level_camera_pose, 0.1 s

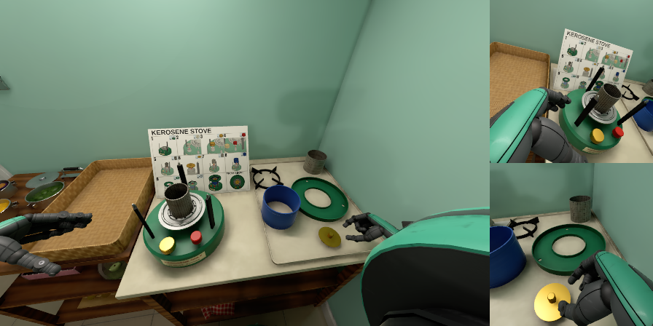R 363 510 296, -62 76 17, 26 0 97, 17, tips 15 24 124, 15 69 125, 7 44 74, -10 40 66, -21 39 59. L -349 338 168, 79 59 18, 29 -10 -95, 96, tips 15 12 123, 21 -106 124, 4 -106 125, -13 -107 122, -28 -104 102. Base. Head -23 35. Camera 580, 1 61 79, 100 -2 0
R591628324438576517526500597017t500500500i500500500m500500500r500500500l500500500 L413585292579559518529490405096t500500500i500500500m500500500r500500500l500500500 B500500500 E500500

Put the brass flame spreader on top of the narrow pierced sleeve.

R586632325i501500500l500501499
